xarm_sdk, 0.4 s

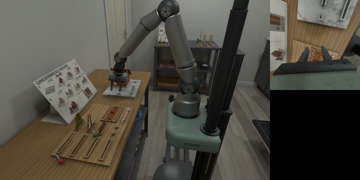R 483 -83 123, 23 -6 -97, -93 -31 -20, 44. Base. Camera 141 827 620, 20 -86 -47, -98 -22 -2
arm.set_servo_cartesian([483.4, -82.7, 122.6, -168.4, -7.1, -73.0])
arm.set_gripper_position(336)
base.move(0.0, 0.0, 0.0)

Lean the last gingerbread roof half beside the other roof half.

arm.set_servo_cartesian([475.2, 14.9, 80.9, -177.6, -1.2, -86.8])
base.move(0.0, -0.1, 0.0)
